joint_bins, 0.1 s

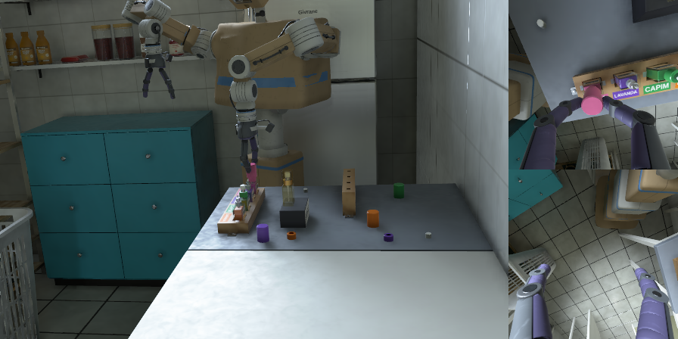R joints 133 42 -106 126 -82 33 82, 308 -269 307, 0 0 -100, 0 100 0, 126, tips 0 -74 146, 0 74 147. L joints 101 24 -117 96 -67 7 -1, 401 222 114, -1 1 -100, 95 32 0, 25, tips 0 20 145, 0 -22 146. Torso joints 564. Base. Camera 1704 1317 581, -74 -61 -27, -62 78 -7

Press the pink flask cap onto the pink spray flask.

128 128 128 128 128 128 128 255 128 128 128 128 128 128 126 128 127 127 129 127 127 21 128 128 128 128 128 128 128 128 128 128
